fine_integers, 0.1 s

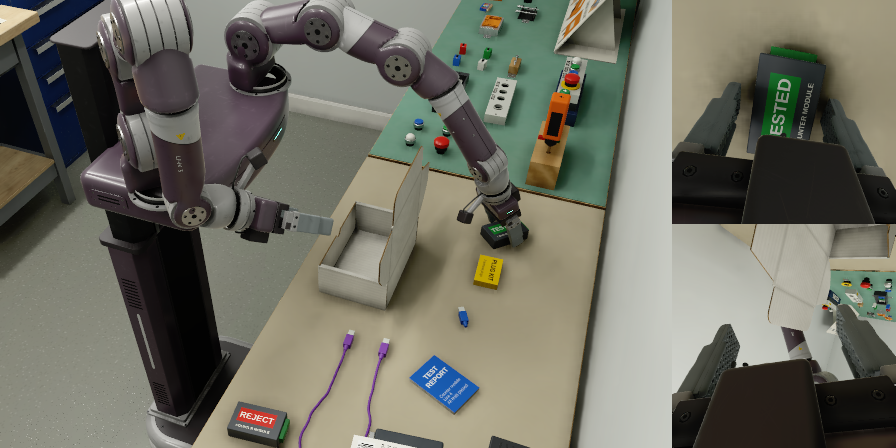R 307 -152 287, 59 63 -51, -81 44 -39, 94. L 612 253 25, 26 26 -93, 69 -72 -1, 78. Base. Camera 664 -953 1059, -27 70 -66, 94 35 0
30704,-15213,28747,-12657,16918,2084,9400,61191,25323,2516,-27354,-11012,-5210,7800,0,0,0

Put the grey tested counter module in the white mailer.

30719,-15206,28734,-12655,16902,2081,9400,61363,25481,2113,-27358,-11000,-5284,7800,-1,-4,-1
